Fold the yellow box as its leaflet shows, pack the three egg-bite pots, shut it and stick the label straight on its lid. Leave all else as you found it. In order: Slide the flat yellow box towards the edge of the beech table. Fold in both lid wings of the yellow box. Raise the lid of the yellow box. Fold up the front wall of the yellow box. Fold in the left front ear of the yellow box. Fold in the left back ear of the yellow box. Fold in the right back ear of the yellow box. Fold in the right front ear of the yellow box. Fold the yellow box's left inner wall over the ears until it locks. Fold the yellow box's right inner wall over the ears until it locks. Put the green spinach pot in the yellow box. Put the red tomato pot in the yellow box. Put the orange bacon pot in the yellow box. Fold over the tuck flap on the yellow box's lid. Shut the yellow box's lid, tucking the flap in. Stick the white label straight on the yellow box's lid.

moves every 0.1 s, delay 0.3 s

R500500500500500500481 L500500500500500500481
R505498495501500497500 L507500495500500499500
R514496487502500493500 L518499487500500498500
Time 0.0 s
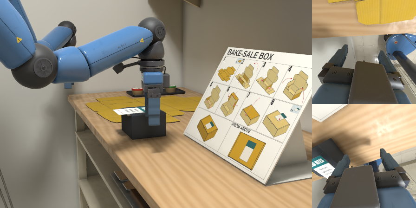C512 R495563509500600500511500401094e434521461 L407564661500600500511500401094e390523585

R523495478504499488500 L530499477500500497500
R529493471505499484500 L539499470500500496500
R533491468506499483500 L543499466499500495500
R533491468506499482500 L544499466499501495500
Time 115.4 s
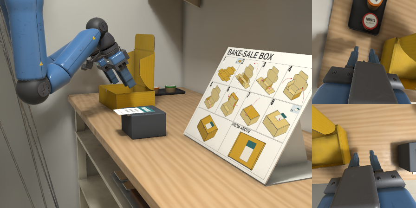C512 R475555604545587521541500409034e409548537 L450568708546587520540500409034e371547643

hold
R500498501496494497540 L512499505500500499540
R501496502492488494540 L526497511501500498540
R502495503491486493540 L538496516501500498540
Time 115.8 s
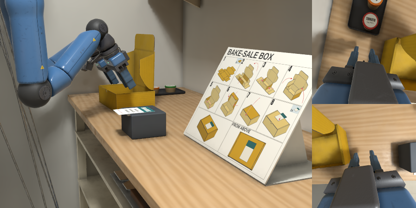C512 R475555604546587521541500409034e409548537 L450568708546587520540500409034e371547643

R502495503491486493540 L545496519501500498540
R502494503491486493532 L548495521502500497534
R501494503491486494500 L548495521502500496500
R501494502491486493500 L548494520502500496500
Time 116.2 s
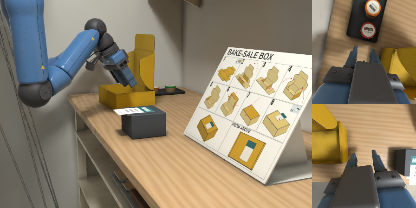C512 R475554604549585519553489416054e409548538 L460567712548586521540500409046e378545649

R501494502491486493500 L547494520502500497500
R501495502491486493500 L547494520502500497500
R501495503492486494500 L548494521501500496500
R501495503492486494500 L548495521501500496500
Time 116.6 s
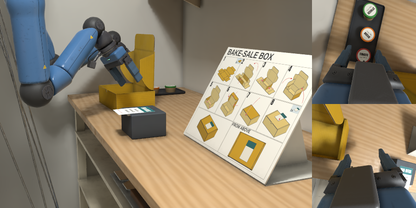C512 R476551606553583519568472432086e410548539 L481565721551583523540500409076e392539659

R501494503491486493500 L546495520502500497500
R501495502491486493500 L537495516502500497500
R501495502491486493500 L526496511
R501494502491486493500 L513498505
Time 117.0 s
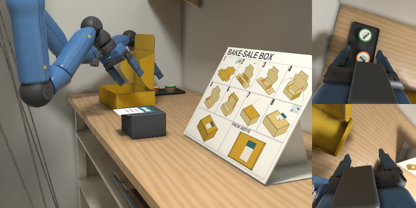C512 R477549607557580520577457452086e410548539 L503563730555580524540499408080e407529668

R501494502491486493500 L504498502
R501495502492486494500
R501495503492486494500
R501494503491486493500
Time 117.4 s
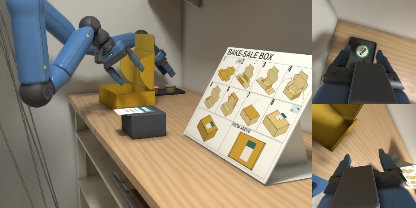C512 R477546608561577521579444477086e409548538 L515561734557578525540500408080e416519673

R501494503491486493500
R501495502491486493500
R501495502492486493500
R500496502493489495500
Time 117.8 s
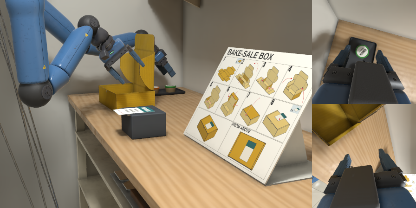C512 R478544609563574525576435502086e409548538 L515561735557578525540500408080e417519673

R500497501495492496500
hold
R500499500
hold
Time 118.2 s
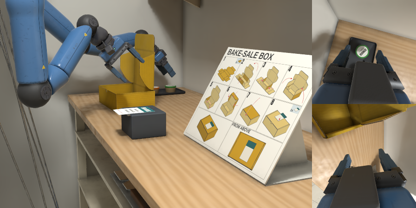C512 R478542610564571528567430525086e409548537 L515561735557578525540500408080e417519673

hold
L502509501500500499491
L505519503
L506527504500499500500
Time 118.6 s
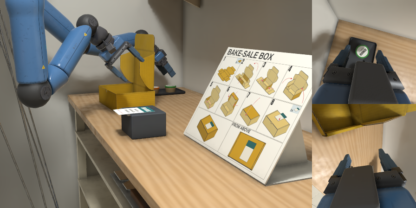C512 R478542610565570529564429529086e408548537 L515561735557578525540500408080e416519673

L505531503
L502528501
L500520500501500500483
L500510500
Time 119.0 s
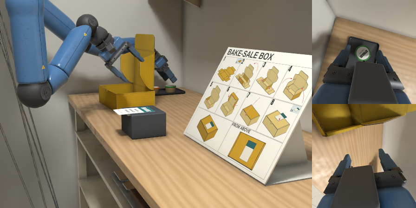C512 R478542610565570529564429529086e408548537 L517570736558578526541500409072e418517674

L500503500500500500500
L499503500
hold
hold
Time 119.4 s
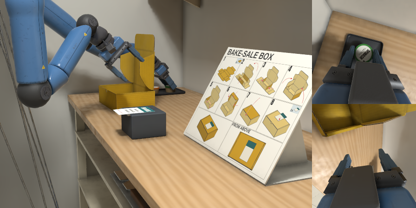C512 R478541610565570529564429528086e408548537 L518577736558577526541500409056e420514675

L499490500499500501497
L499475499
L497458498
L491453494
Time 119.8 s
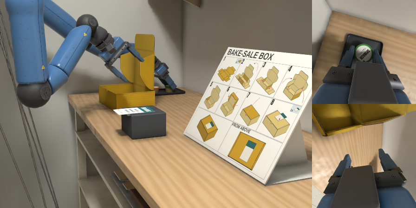C512 R478542610565570529564429528086e408548537 L517577736558577526541500409056e420514676

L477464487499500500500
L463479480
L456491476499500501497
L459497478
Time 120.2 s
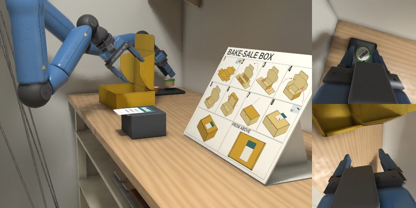C512 R478542610565570529564429529086e408548537 L515560734557578526541500409057e417519673

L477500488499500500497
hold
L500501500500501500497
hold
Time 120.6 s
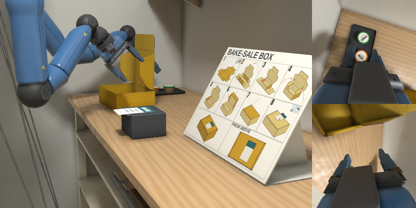C512 R478542610565570529564429529086e408548537 L497556726557579525541499409047e404532665

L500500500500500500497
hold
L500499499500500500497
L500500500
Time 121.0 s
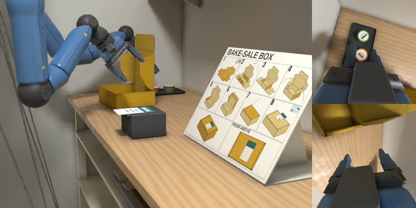C512 R478542610565570529564429529086e408548537 L497557725557578524540499409041e402533665

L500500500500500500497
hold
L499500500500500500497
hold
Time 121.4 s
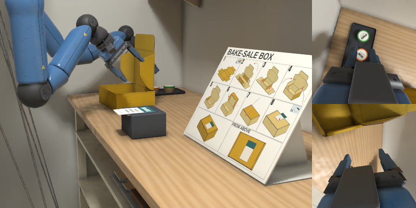C512 R478542610565570529564429529086e408548537 L497556725557578524541499409035e403533665

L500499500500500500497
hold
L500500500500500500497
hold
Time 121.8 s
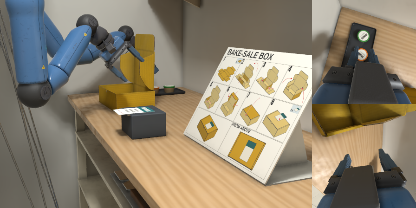C512 R478542610565570529564429529086e408548537 L497556725557578524541499409029e403533665

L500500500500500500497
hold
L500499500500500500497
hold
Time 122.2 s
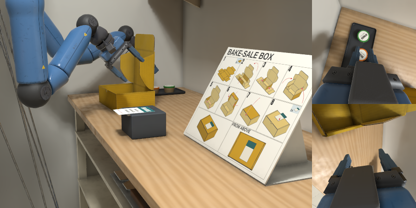C512 R478542610565570529564429529086e408548537 L497556725557578524541499409023e403533665

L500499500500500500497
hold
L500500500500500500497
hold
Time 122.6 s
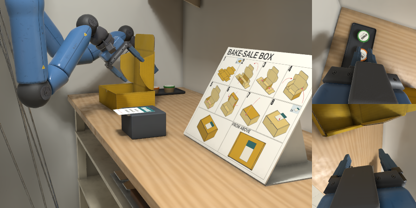C512 R478542610565570529564429529086e408548537 L497556725557579524541499409017e403533665

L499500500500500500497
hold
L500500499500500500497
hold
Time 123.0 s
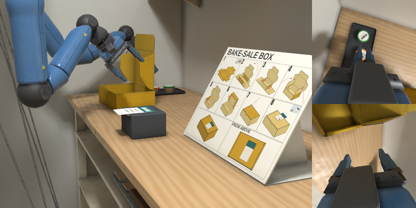C512 R478542610565570529564429529086e408548537 L497556726557579524541499409011e403533665

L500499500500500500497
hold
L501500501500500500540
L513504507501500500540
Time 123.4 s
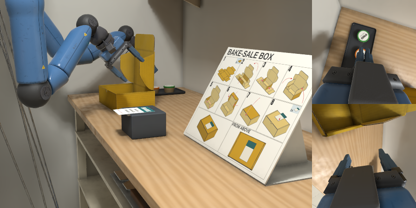C512 R478542610565570529564429529086e408548537 L497556725557579524541499409001e403533665

L528508515501500499540
L536509519501500499540
L535510519501500500540
L522506512501500500540
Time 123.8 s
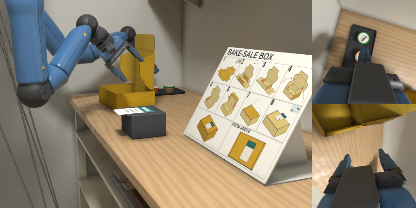C512 R478541610565570529564429528086e408548537 L501558728557578525541499409002e404531666

L507501503501500500540
L500499499500500500527
hold
hold
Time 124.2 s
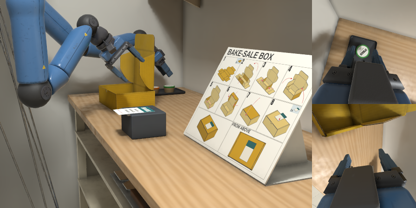C512 R479542610565570529564429529086e408548537 L513561734557578525541500409060e415521672

L503509502500500500491
L506519504
L507527504501500499500
L506531502
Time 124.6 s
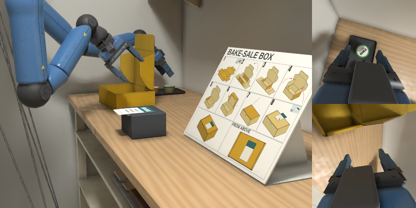C512 R478542610565570529564429528086e408548537 L513561734557578525541500409079e415521672

L503527501
L500520500500500500483
L499511500
L500504500
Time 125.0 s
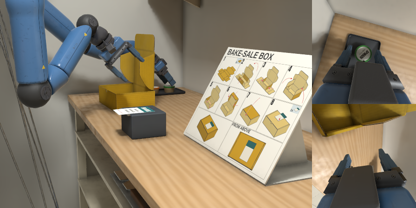C512 R478542610565570529564429529086e408548537 L516574735558577526540500409070e417519673

hold
hold
hold
L499503500500500501497
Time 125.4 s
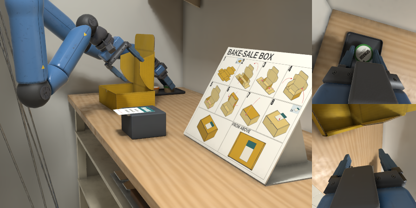C512 R478541610565570529564429528086e408548537 L516577735558577526540500409056e418517674

hold
L499501500
L499496500
L499489500
L500483500
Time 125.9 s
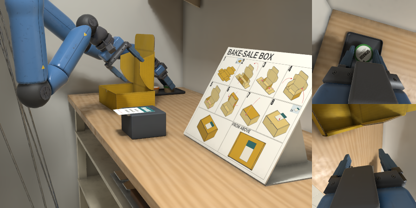C512 R478542610565570529564429528086e408548537 L516577735558577526540500409056e418517674

L500483499
L500486499
L500491500
hold
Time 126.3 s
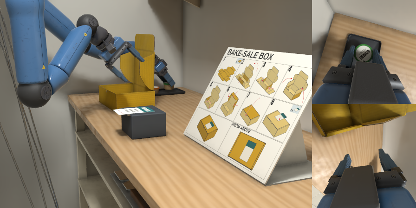C512 R478542610565570529564429529086e408548537 L516572735558577526540501409056e417518674

hold
hold
hold
L499485499
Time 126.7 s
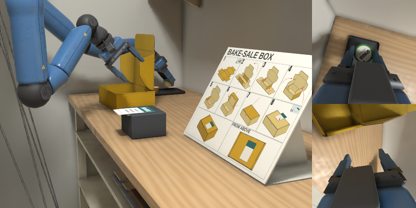C512 R478542610565570529564429529086e408548537 L516569735558577526540501409056e417518673

L495472498499500500500
L483469491
L469473484
L459484479500499501500
L454493476499499501500
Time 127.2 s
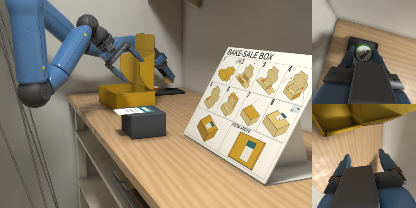C512 R478542610565570529564429529086e408548537 L515563735558578526541500409056e416519673

L452498475
L452499476
L452500475
L452500474
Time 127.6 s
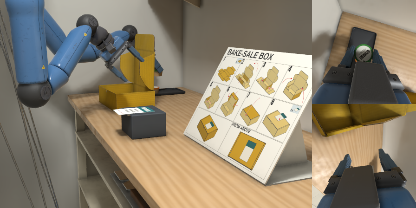C512 R478542610565570529564429529086e408548537 L499555727557578526541500409056e404532665

L454500472499500500500
L456500469
L458501466
L460501464
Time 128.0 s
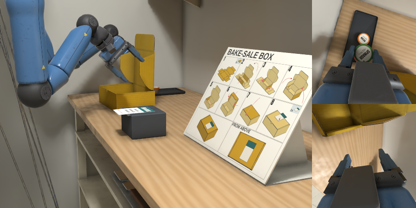C512 R478542610565570529564429529086e408548537 L477555716557578525541500409056e388542655

L464501461500499501500
L470501459
L491502456
L512502454
